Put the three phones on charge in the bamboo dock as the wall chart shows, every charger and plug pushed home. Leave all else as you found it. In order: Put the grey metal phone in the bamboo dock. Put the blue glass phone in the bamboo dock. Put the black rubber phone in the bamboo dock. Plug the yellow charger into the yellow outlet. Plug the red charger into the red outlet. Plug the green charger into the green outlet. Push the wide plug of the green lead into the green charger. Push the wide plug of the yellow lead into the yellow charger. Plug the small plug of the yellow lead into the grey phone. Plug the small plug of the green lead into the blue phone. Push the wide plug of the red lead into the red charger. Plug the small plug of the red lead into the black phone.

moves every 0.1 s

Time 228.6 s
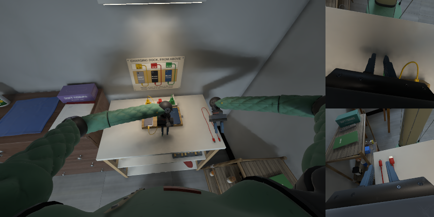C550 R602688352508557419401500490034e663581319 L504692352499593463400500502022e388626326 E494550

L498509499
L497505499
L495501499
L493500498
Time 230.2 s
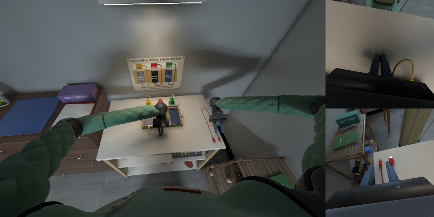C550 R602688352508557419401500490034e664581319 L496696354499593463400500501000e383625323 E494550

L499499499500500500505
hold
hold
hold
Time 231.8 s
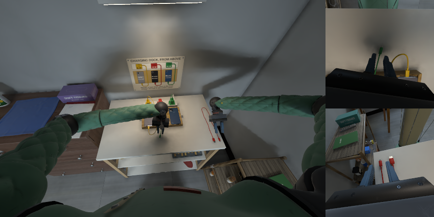C550 R602688352508557419401500490034e664581319 L496690354497597476401500515022e379620325 E494550

hold
hold
hold
hold
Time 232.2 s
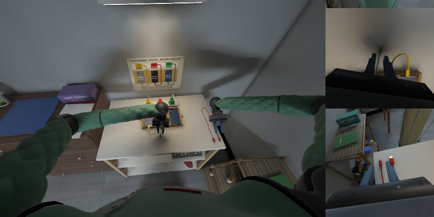C550 R602688352508557419401500490034e664581319 L496690354496597477401500516022e379620325 E494550

hold
hold
hold
hold
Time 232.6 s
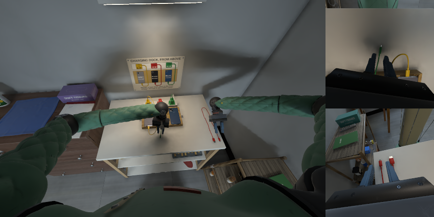C550 R602688352508557419401500490034e664581319 L496690354496597477401500516022e379620325 E494550

L499498499
hold
hold
hold
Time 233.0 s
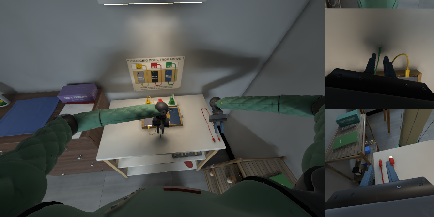C550 R602688352508557419401500490034e664581319 L496690354496597477401500516022e379620325 E494550

hold
hold
hold
hold
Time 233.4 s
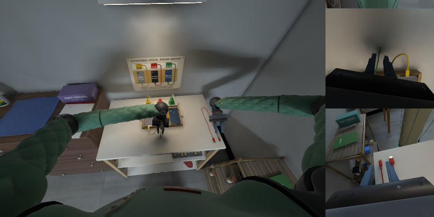C550 R602688352508557419401500490034e664581319 L496690354496597477401500516022e379620325 E494550

hold
hold
hold
hold
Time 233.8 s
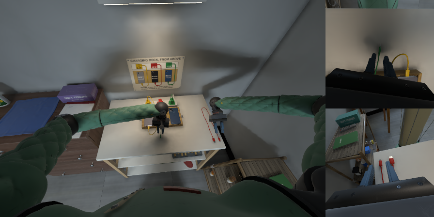C550 R602688352508557419401500490034e664581319 L496690354496597477401500516022e379620325 E494550

hold
L501500496499500500500
L502500493498500500500
L505501487497501501500
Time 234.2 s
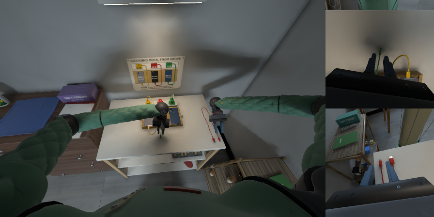C550 R602688352508557419401500490034e664581319 L496691353496597475401500516022e380621325 E494550

L507502483496501501500
L507504483496500501500
L506505486497500500500
L504506491498500500500
